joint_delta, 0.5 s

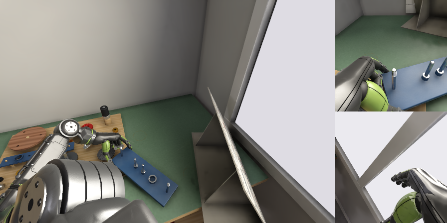R joints 101 57 -57 121 -93 101 -129, 404 -208 384, 0 -1 -100, 98 18 0, 96, tips 15 -12 123, 21 106 124, 4 106 125, -13 107 122, -28 104 102. L joints -46 27 66 104 93 -76 -21, 179 515 40, 13 -48 -87, -97 -26 0, 57, tips 13 0 125, 12 -97 124, 6 -45 63, -10 -43 56, -22 -41 51. Torso joints 463. Base. Head 52 38. Camera 74 72 594, 48 62 -62, 79 -62 0

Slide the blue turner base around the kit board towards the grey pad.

R500501500501500500500500t500500500 L461403542577487525540485t507454494i507552494m500500500r500501500l500500500 B500500500 E500500
